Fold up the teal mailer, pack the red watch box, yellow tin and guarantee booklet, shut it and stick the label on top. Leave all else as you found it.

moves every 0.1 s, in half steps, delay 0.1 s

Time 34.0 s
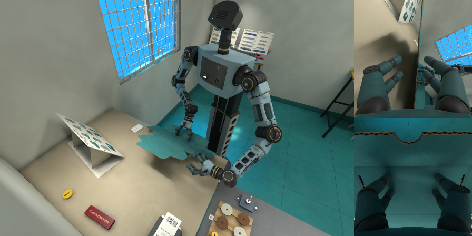C542 R509724447470583452583497444084t518450631i519550631m481550631r481450631e502663544 L518695377424524560517417553043t519529631i519470631m481470631r481530631e614652388

hold
Rt500501500 L498502496
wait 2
L497500500
L484498513498500503500
L472498526495500503500t500499500i500501500m500501500r500499500
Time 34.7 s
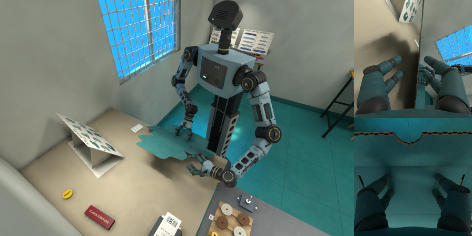C542 R509724447471583452583497444083t518450631i519550631m481550631r481450631e502663544 L518695377424524560517417554043t519529631i519470631m481470631r481530631e614652387

Rt501500500 L464500535t500495499i500506499m500506499r500494499
L463504534t500496500i500504500m500504500r500495500
Ri500503500 L461504533t500495499i500507499m500507499r500493499
L461506533t500489497i500516496m500516496r500484496
Rr500501500 L461506533t500497500i500503500m500503500r500496500
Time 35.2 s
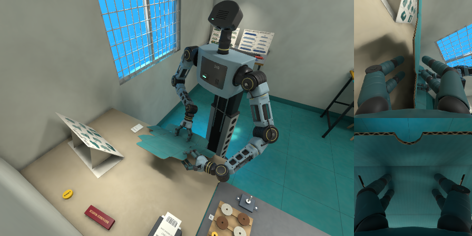C542 R509724447471583452583497444083t519450631i519550631m481550631r481450631e502663544 L510696385424524560518419555032t519524631i519476630m481476630r481523630e612654389

L463506534t500492498i500510497m500510497r500489497
L463506534t500500501i500500501m500500501r500500501
Rr500501500 L464504530t500494499i500509498m500509498r500491498
Rm500501500r500501500 L474504520t500503502i500495503m500495503r500506503
Rr500500501 Lr500506502
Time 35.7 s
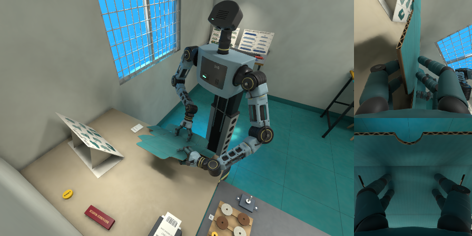C542 R509724447471583452583497444084t519450631i519550631m481550631r481450631e502663544 L502697392424524560518419555013t519516630i519487628m481487628r481513629e608657392

Ri500503500r500500501 L497502500
Rr500499500 Lt500496500i500503501m500503501r500497501
Rt499500500r500500499 Lr500496500
Lt500495500i500505500m500505500r500495500
Lt500495500i500506500m500505500r500495500
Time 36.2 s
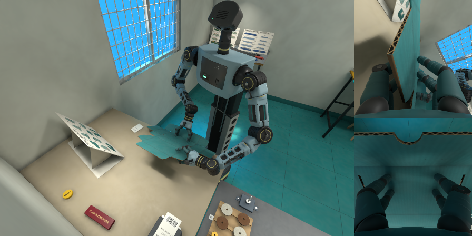C542 R509724447471583452583497444084t519450631i519550631m481550631r481450631e502663544 L501697393424524560518419555015t519515631i519485631m481485631r481515631e607657392

Lt500495500i500505500m500505500r500495500
Rr500500501 Lt500495500i500505500m500505500r500495500
Lt500495500i500506500m500505500r500495500
Lt500495500i500506500m500505500r500495500
Lt500499499i500502499m500501499r500499499
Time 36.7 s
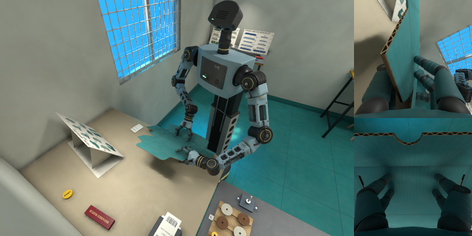C542 R509724447471583452583497444084t518450631i519550631m481550631r481450631e502663544 L501697393424524560518419555001t519508631i519491632m481491631r481510631e607657392

Lt500491495i500515492m500514493r500486493
Lt500483490i500528482m500526483r500473483
Rt501500500 Lt500477486i500535474m500533476r500466475
R495514493505502504500 L500502497499500502500t500479487i500534475m500531477r500467476
R495514493514502498500 L501504496492500507500r500468477
R493512492526502490500r500499500 L502506497483500512500
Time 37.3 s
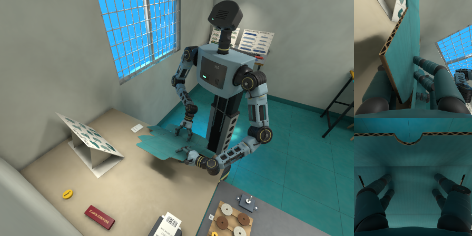C542 R509724447470583453583497444084t519450631i519550631m481550631r481450631e502663544 L501697393424524560518419556000t519506629i519493631m481494630r481507630e607657392

R493512489532502485500 L503506500478500515500
R493512489535502482500i500503500 L504508501476500517500
R493512489535502482500m500500501 L505510504475500518500
R492512491536502480500 L505512507473500517500
R492514491536502480500i500499500 L507516511473500517500
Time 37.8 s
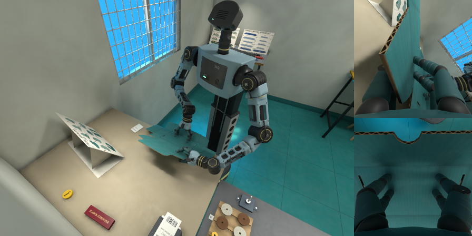C542 R509724446481593470583498444086t519450631i519552631m481550631r481449631e500664536 L502698394421524556527431567000t519506629i519493631m481494630r481507630e609658395

R492514491536502480500i500498500m500500501 L510518513475500516500
R491514493536502480500i500497500r500501501 L512518517476500517500
R492514494535502479500t499500500i500498500 L512518520475500518500e519506521
R492514497524502486500m500501501 L517508527471500520500e530504524
L521494532467500522500
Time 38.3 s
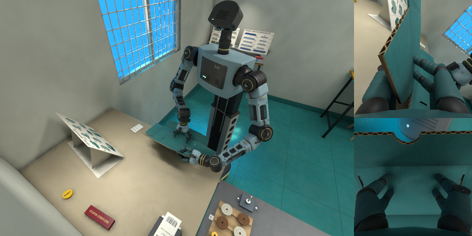C542 R508724445497600494582499443085t519450631i519551631m481550631r481449631e499664524 L504702396417523551535450579000t519506629i519493631m481494630r481506630e612660400

R496514502505502497500r500502501 L524486537463500524500
L526486541462500526500
Rt500500501i500499500 L528488542460500527500
L528492542460500527500
L528496542460500527500
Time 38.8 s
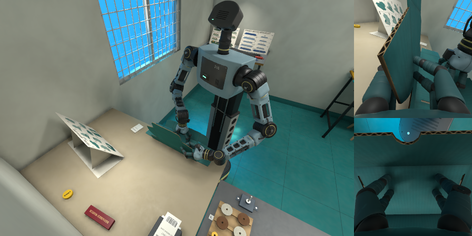C542 R508724445500600499582500443085t518450631i519551631m481550631r481449631e498664521 L509700403413520545541481589000t519506629i519493631m481494630r481506630e621661408

L528500542462500526500
L528506542462502526500
R498512503 L527510540463500524500
R498494503r500502500 L520510529473500517500
R495476503i500498500m500499500r500501500 L512508517484500510500
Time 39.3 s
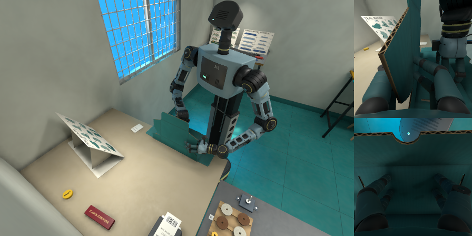C542 R508724445500600500582500443084t518450631i519550631m481551631r481450631e498664521 L515699412409514540542517589000t519506629i519493631m481494630r481506630e627661421

R477466510t500504500i500492501m500492501r500507501 L507508508
R455466521t500510500i500483500m500483500r500515500 L505508507496500502500
R426476538t500502499i500499500m500498499r500501499 L505508507496500502500t500480489i500534474m500532477r500469479
R412484550t500506499i500492499m500491499r500509499
R430492539t500497500i500507500m500506500r500494500
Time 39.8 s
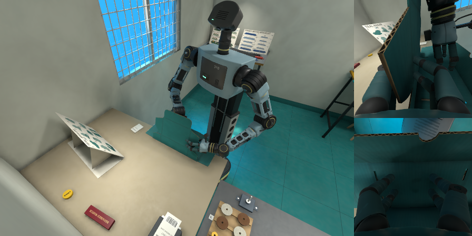C542 R501718448500600500582500443067t518456631i519540631m481541632r481459632e495663525 L516699414409512539541526587000t519506629i519493631m481494630r481506630e628661425

R463496521t500497500m500505500r500495500
hold
hold
hold
R458500528t500501500 L503508502498500499500
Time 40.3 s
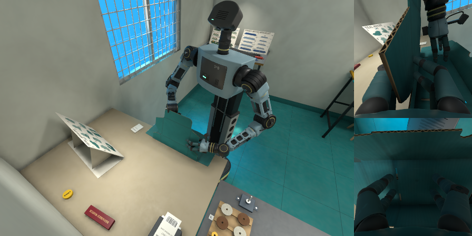C542 R492717454500600500582500443077t518453631i519546631m481546631r481454631e491660530 L516699415409512539541527587000t519506630i519493631m481494630r481506630e628661425

R415500555t500505500i500493500m500493500r500507500 L505508504497500500500
R383498576i500496500m500496500r500504500 L503508505496500502500
R377498581t500505500i500496500m500496500r500504500 L505510507495500503500
R375498580t500502500i500498500m500497500r500503500 L512514514484500510500
R381498576t500508500i500488499m500488499r500512499 L518518525473500517500
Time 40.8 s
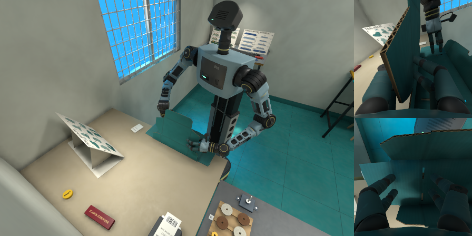C542 R475717465501600500582499443068t518458631i519542631m481542631r481458631e485655540 L517700415409511539540530586000t519506630i519493631m481494630r481506630e629661426

R392496568t500503500i500497500m500497500r500503500 L524524531467498522500
R411496557t500511499i500486498m500486498r500514498 L525530533463498524500
R444498535t500499500i500502500m500503500r500497500 L525534533462500526500
R475500516m500504500r500496500 L524536531462500526500
L522538527462500526500
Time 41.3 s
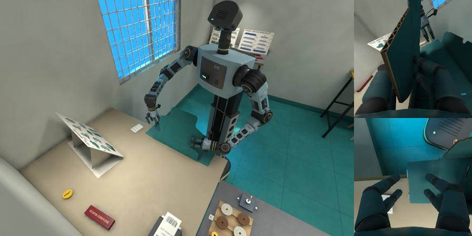C542 R453716479501600499582499443049t518467631i519532631m481532631r481468631e480647549 L521703422407505536533556576000t519506630i519493630m481494630r481506630e628661436

L517534521468500521500
L503508502495500503500
L489482481524500483500e516496474
L477466464546500468500
L471464454556500462500
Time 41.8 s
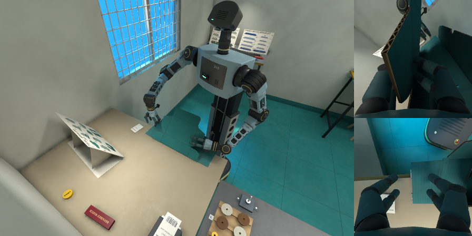C542 R452716480500600500582500443059t518462631i519538631m481538631r481462631e480647549 L523706425407501536527569568000t519506630i519493630m481493630r481506630e626661440

L467468448558498462500
L464474446560498460500
L461482443560498460500
L459488442560500460500
L460496440558500459500
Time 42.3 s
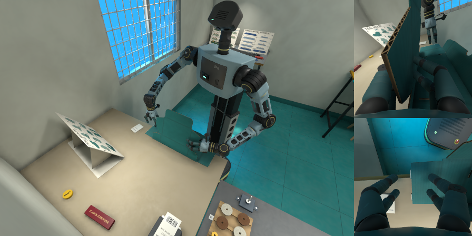C542 R452716480500600500582500443059t518462631i519538631m481538631r481462631e480647549 L516700414409513539541525588000t519506630i519493630m481493630r481506630e628661424

L459504442558500459500
L461512443558498459500
L462518444558498459500
L464524449557500461500e438496433
L468526454551500464500t499485492i500528481m500526483r500476485
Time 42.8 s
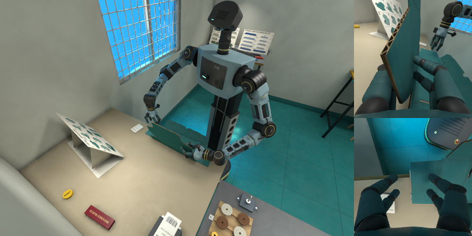C542 R452716479500600500582500443059t518462631i519538631m481538631r481462631e480647549 L507700401414521547541472587000t519506630i519493630m481494630r481506630e619661406

L478520470534500473500t500495498i500510495m500509496r500491496
L491510485517498485500t500501500i500499500m500499500r500501500
Lt500503500i500497500m500497500r500503500
L502498501t500505500i500496500m500495500r500504500
L502498501t500509501i500492500m500492500r500508500
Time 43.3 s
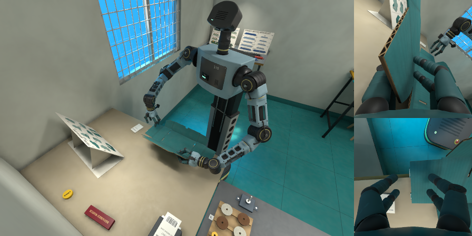C542 R452716479500600500582500443059t518462631i519538631m481538631r481462631e480647549 L503704395418524552533445577001t519508630i519491631m481491631r481509631e611660398

Lt500507501
Li500496500m500496500
L503498500t500504500i500496500m500496500r500505500
L509498495
L516496490t500505500i500495500m500494500r500505500
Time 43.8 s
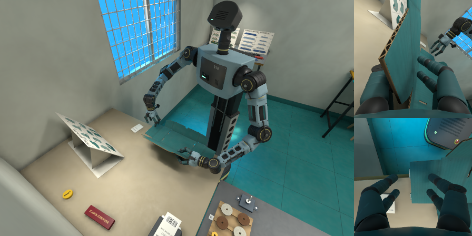C542 R452716479500600500582500443059t518462631i519538631m481538631r481462631e480647549 L503704395418524552533446577018t519517631i519483631m481483631r481517631e611660398

L520496485i500496500
L521496483t500505500i500494500m500494500r500506500
L522496485t500504500
L525494482t500505500i500495500m500495500r500505500
L538492471i500496500
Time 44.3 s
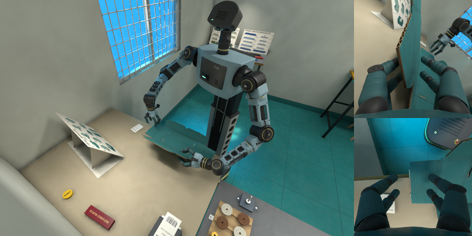C542 R452716479500600500582500443059t518462631i519538631m481538631r481462631e480647549 L507703392418524552533446577031t519524631i519476631m481476631r481524631e613659398

L554490458t500505500i500495500m500495500r500505500
L565488447
L565488447
L546490462
L524494483
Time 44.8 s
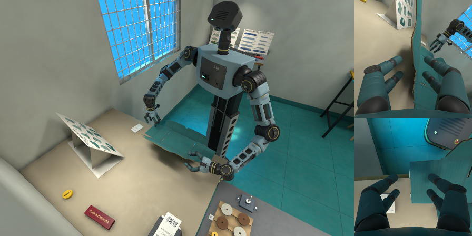C542 R452716479500600500582500443059t518462631i519538631m481538631r481462631e480647549 L518701382418524552533446577043t519530631i519471631m481471631r481529631e619656395

hold
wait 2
L502500501
hold
hold
R503498502
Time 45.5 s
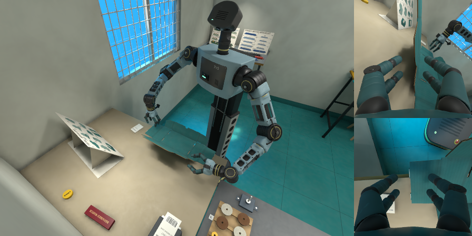C542 R452716479500600500582500443059t518462631i519538631m481538631r481462631e480647549 L521701380418524552533446577043t519530631i519470631m481470631r481530631e620655395

hold
hold
hold
R497492488497490500500 L514494508478508498500
R491486473492480501500i500499500m500499500r500501500 L526490518455518495500
R486478456489468501500 L534486527435528492500e554446471
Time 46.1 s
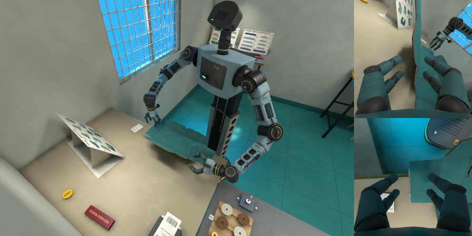C542 R452716478500600499584499445059t518462631i519538631m481538631r481462631e480647549 L522700381420528552535451580043t519530631i519470631m481470631r481530631e621654395

R484472446488462503500t500501500i500498500m500498500r500502500 L535484533428534491500e553436463
R483468438485456503500i500499500m500499500r500501500 L528486542426542490500
R481468434483454505500i500498500m500498500r500502500 L517488549430548488500
R478468434482454506500i500499500m500499500r500501500 L501492560433554488500
R480466433483454509500t500501500i500498500m500498500r500502500 L489494565437556489500
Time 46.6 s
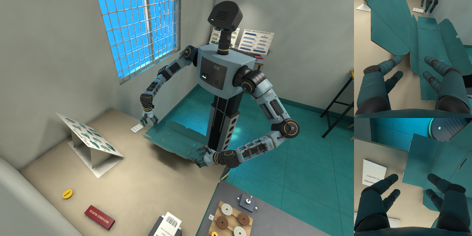C542 R448710465500599488596497474057t518463631i519536631m481536631r481464631e477647543 L528699389438562549558493581044t519530631i519470631m481470631r481530631e630641387

R480466433483454509500i500499500m500499500r500501500 L480498571440560488500
R481466434481454511500i500499500m500499500r500501500 L471498572442562490500
R481466434483454512500t500501500 L465500569443564491500
R480468433484454513500i500498500m500498500r500502500 L465500567445566492500
R480472433483454515500t500501500i500499500m500499500r500501500 L465502564448568492500
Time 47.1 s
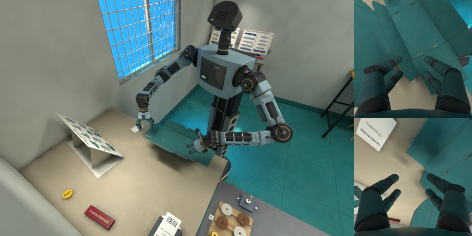C542 R443702449499597476599503510055t518464631i519535631m481535631r481465631e473645534 L523699404465586538589517543044t519530631i519470631m481470631r481530631e620642381

R481482434483456515500i500499500m500499500r500501500 L465502564451570491500
R483506441484460513500t500501500 L464504561453572491500
R487530452487468513500i500498500m500498500r500502500 L467510561457574489500
R491546470491480508500t500501500i500499500m500499500r500501500 L468518559460574486500
R497552485495490506500i500500499 L470532558462572483500
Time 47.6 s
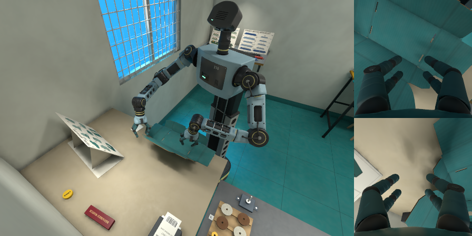C542 R438703436499594465591515538052t518465631i519534631m481534631r481466631e472645525 L516701417487598517597516483044t519530631i519470631m481470631r481530631e597651382

R501550496i500501500m500501500r500499500 L474556548468564485500
R502546501 L480578538477550487500
R503544502 L490588523486530492500
R505540504 L497584510
R514526521500502500500 L502570504
